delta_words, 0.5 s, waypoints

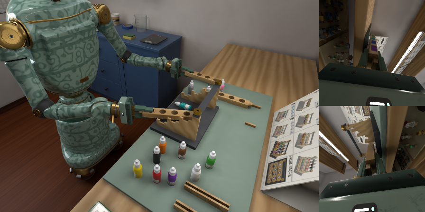R -31 483 558, 99 0 -12, 0 100 -1, 21. L 187 499 924, 81 0 -58, -1 -100 -1, 21. Base. Camera 1347, 1 63 78, 100 -2 0

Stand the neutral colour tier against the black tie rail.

R down 8 tipaway 0 open 19 L down 7 tipaway 0 open 19 B500500500
